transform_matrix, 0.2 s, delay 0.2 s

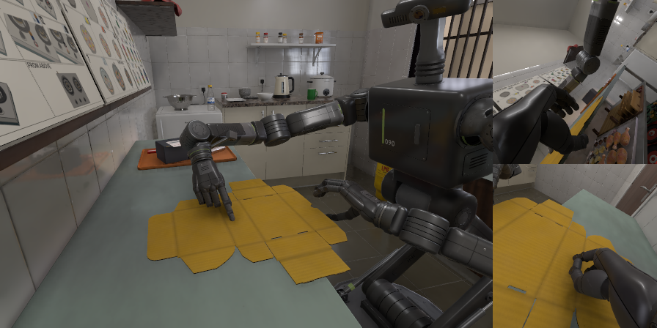R 611 -65 823, -21 11 -97, 9 99 9, 0, tips 33 78 94, 29 107 124, 5 40 64, -10 38 59, -22 38 55. L 357 31 840, 45 -70 -56, -6 60 -80, 45, tips 15 -16 125, 21 -77 126, 4 -76 125, -12 -77 122, -27 -79 110. Base. Camera 745 562 1169, -29 -90 -33, -95 31 -1
right matrix: -0.973 0.095 -0.211 0.611 0.073 0.991 0.109 -0.065 0.219 0.091 -0.971 0.823; gripper: 0.000; thumb: 0.033 0.078 0.094; index: 0.029 0.107 0.124; middle: 0.005 0.040 0.064; ring: -0.010 0.038 0.059; little: -0.022 0.038 0.055
left matrix: -0.890 -0.060 0.452 0.357 -0.394 0.602 -0.695 0.031 -0.230 -0.797 -0.559 0.840; gripper: 0.045; thumb: 0.015 -0.016 0.125; index: 0.021 -0.077 0.126; middle: 0.004 -0.076 0.125; ring: -0.012 -0.077 0.122; little: -0.027 -0.079 0.110
base: 0.000 0.000 0.000

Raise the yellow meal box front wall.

right matrix: -0.973 0.096 -0.212 0.611 0.075 0.992 0.103 -0.065 0.220 0.084 -0.972 0.816; thumb: 0.032 0.078 0.094; index: 0.028 0.112 0.120; little: -0.021 0.037 0.055
left matrix: -0.824 -0.111 0.556 0.385 -0.504 0.593 -0.628 0.016 -0.260 -0.798 -0.544 0.829; ring: -0.012 -0.078 0.122
